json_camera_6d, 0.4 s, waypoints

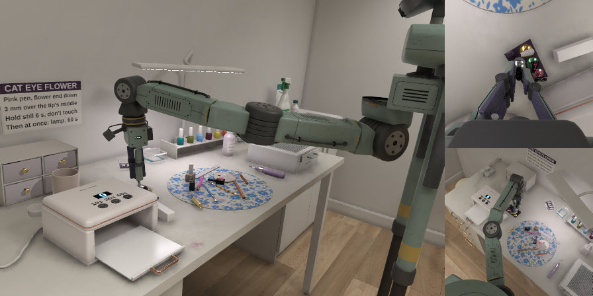R -245 74 1029, 0 95 32, 42 29 -86, 11. Base. Camera 458, 9 -96 -28
{"arm": {"position": [-0.245, 0.074, 1.029], "rotation": [0.909, -0.132, 0.395, 0.417, 0.290, -0.862], "gripper": 0.011}, "base": [0.000, 0.000, 0.000]}

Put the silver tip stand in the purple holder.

{"arm": {"position": [-0.247, 0.097, 1.035], "rotation": [0.908, -0.174, 0.381, 0.417, 0.288, -0.862], "gripper": 0.010}, "base": [0.000, 0.000, 0.000]}
